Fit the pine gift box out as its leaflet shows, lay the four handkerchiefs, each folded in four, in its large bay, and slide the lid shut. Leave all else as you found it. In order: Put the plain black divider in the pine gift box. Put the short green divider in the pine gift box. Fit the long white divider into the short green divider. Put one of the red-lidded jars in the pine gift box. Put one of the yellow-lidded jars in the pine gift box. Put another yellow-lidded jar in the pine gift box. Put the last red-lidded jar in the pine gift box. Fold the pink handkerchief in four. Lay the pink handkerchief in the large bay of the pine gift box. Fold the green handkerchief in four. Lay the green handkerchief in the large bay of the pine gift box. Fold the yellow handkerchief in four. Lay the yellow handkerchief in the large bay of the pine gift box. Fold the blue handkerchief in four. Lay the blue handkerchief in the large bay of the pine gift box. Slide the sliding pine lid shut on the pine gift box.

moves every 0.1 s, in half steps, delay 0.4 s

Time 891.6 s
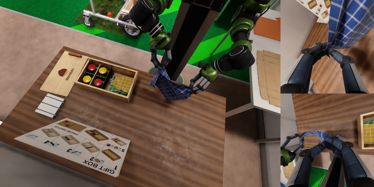C565 R534621339519589458412534533000t500497644i512501645m488503646e542601443 L575640319444563446488558581000t500504646i512498647m488495647e648601411

R492514491510524499500 L501480504495490483500
R492514491511524497500 L501480504496490484500
R492514491511524497500 L501480504496490484500
R492514491510524499500 L501480504496492484500
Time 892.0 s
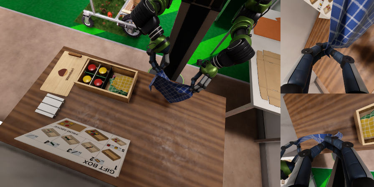C565 R532624337514591462418533547000t500497644i512501645m488503646e541601443 L576637319453566442489561578000t500504646i512498647m488495647e649601411

R492514494509522497500 L501482504495492486500
R493512496507520499500 L501484504496492487500
R494508497507514499500 L501486504497494491500
R497504497504510499500 L501490504497496494500
